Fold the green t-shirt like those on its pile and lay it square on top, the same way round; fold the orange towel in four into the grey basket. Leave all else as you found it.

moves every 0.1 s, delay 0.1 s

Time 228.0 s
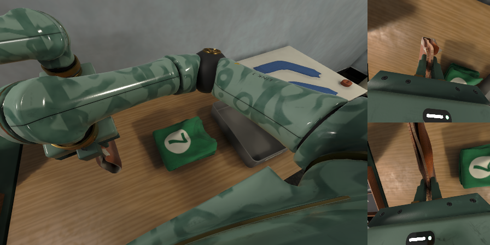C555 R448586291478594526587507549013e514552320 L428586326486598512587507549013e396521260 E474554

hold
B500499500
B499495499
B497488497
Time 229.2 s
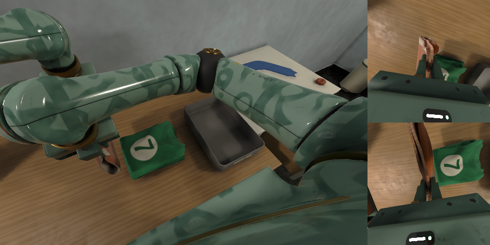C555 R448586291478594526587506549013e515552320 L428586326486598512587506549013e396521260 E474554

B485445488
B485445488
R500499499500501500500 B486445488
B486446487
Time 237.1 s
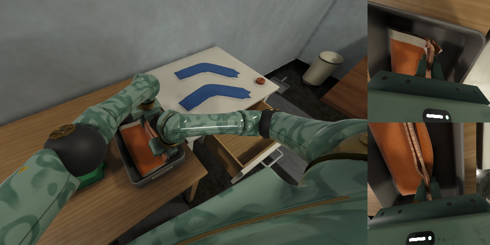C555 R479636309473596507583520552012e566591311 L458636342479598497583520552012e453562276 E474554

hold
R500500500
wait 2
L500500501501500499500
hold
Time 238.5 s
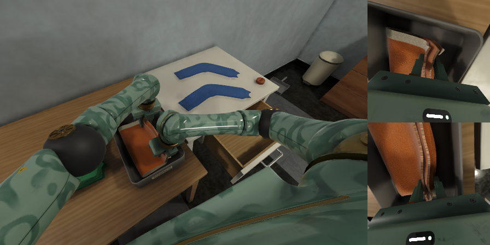C555 R480636309475596509584517552027e565590312 L459636343481598498583517552026e451562276 E474554

R504499502503500496500 L505499504502500496500
R504499502503500496500 L505498503503500495500
R503499501502500496500 L503498501502500496500
R502498501501500497500 L501499500501500497500
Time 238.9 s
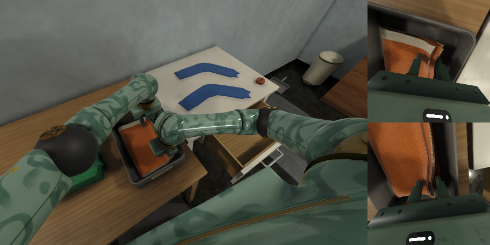C555 R481635310481597513584510553035e563589313 L460636344486599502584511553034e447562276 E474554

L502499500
R501499500501500499503 L501499500501500500503
R500496500 L500495500501500500500
R500491500500500499503 L500490500501500499500
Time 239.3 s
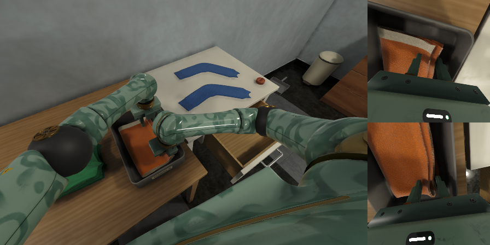C555 R482635310482597514585508553038e562589313 L461635344488599503584509553037e445562276 E474554

R501485500500500499500 L501485501501500498500
R502480501501500498503 L501480501501500498504
R502476501502500498500 L501476500502500498500
R502474501502500498504e492488510 L500475500503500499504
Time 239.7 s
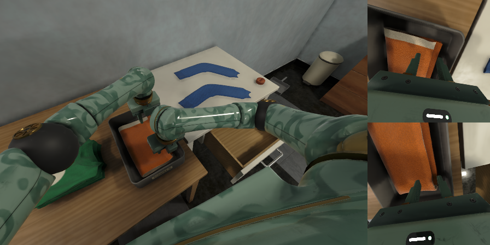C555 R482626310484598515585505553042e561585317 L461627345491599505585505553041e437560276 E474554

R503474501501500497500 L498474500502500499500
R504474502501500498506 L497474499502500499506
R505475503501500499500 L495475498502500499500
R507476503501500498505 L492476496502500499506
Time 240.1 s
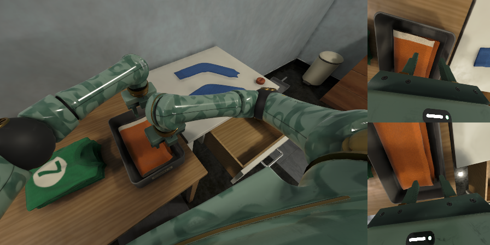C555 R484615311487598517585502553052e559577322 L460616344492599509585502553051e429556276 E474554

R508477504 L490477496
R508480504500500499503 L489480496501500500500
R507485503500500499500 L491485497501500500500
R506489502 L494490497e490492498
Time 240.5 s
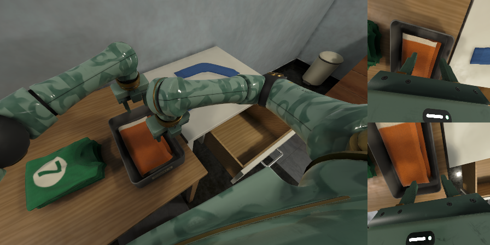C555 R487607313489598517585500553060e560569326 L455607343492599511585501553057e422552275 E474554

R503494501 L497494498
L499497500500500500503
hold
L500500499
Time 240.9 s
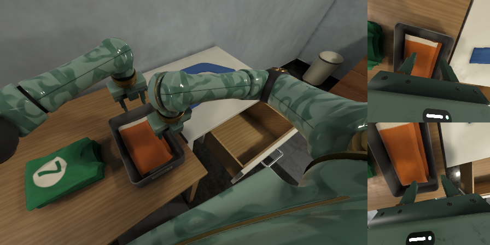C555 R488605313489598517585500553060e561568327 L455606343492599511585501553060e420550275 E474554

R500499500
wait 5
L500499499
hold
hold
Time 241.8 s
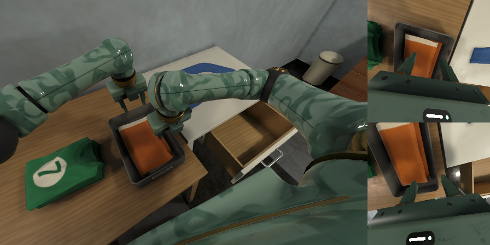C555 R488605313489598517585500553060e561568327 L454606342492599511585501553060e420550275 E474554

hold
R503495502500500500506 L496494495500500500505
R506489504500500500516e505493502 L491487489500500499515
R509483507500500499500e508488503 L485479482
R512479509499500499511e511483505 L480474477499500499511
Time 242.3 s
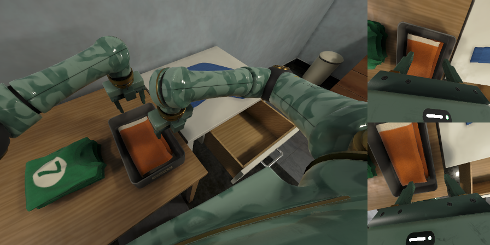C555 R490602315489598517585500553076e563565328 L452602339493599511585500553075e413548272 E474554

R514476511499501499500e513481505 L476471473
R515478512499501499506e514481504 L474472470498500499506
R514480512498500499500e515483502 L473475467498500499500
R514484511498500499505e515487501 L472480465498500499506
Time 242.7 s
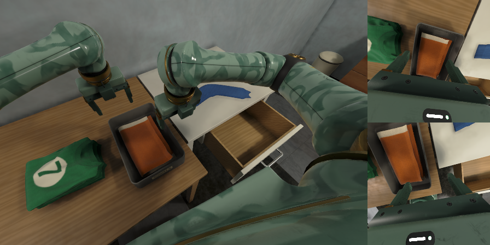C555 R496593320490598516585500553093e569557330 L441591327494599510585500553092e398541263 E474554

R514486511499500499500e514489500 L472482464497500498500
R514487511499500498505e513490500 L472484463497500498504
R514488511498500498500 L471485463497500499500
R514489510498500499504 L471486461497500499504
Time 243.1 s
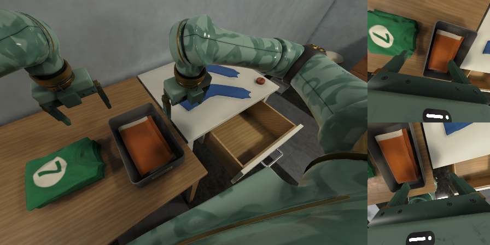C555 R502586325492599513585500553103e575553329 L429583312496600508585499553102e384536249 E474554

R514490510498500499500 L471487460497500499500
R513491509 L472489459497500499500
R512492509499501499500 L471490458497500498500
R512494509499501498503 L471492457497500498504
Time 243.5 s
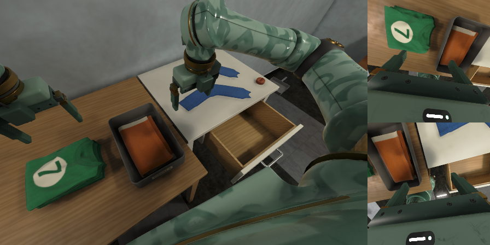C555 R508582329493599511585500553107e581549328 L417578294498600505585499553106e374533231 E474554

R511495508498500498500 L472494459497500499500
R510497506 L475496463497500499500
R508498505499500499500 L481497472
R506499504 L487498479498500500500
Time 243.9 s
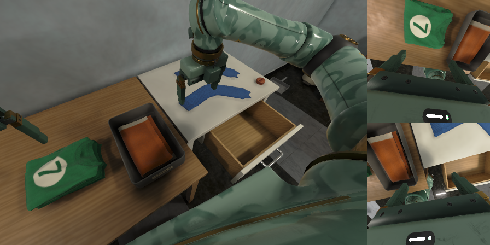C555 R512581333495600508585500553110e584548327 L405576278500600502585499553110e369532214 E474554

L493499488
hold
hold
L500500500
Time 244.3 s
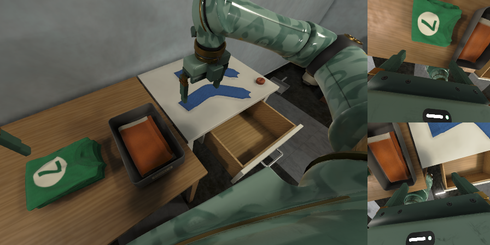C555 R513581333496600508585499553110e585548327 L403576274500600500585500553110e369532210 E474554

hold
hold
hold
hold
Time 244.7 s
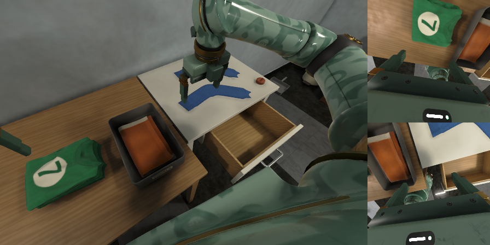C555 R513581333496600508585499553110e584548327 L403576274500600500585500553110e369532210 E474554

hold
hold
hold
hold
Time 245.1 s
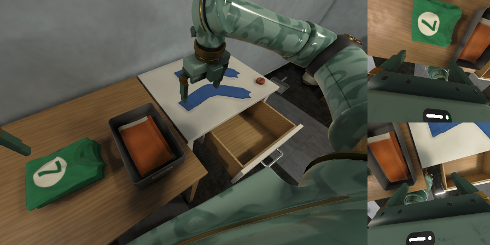C555 R513581333496600508585499553110e584548327 L403576274500600500585500553110e369532210 E474554

done
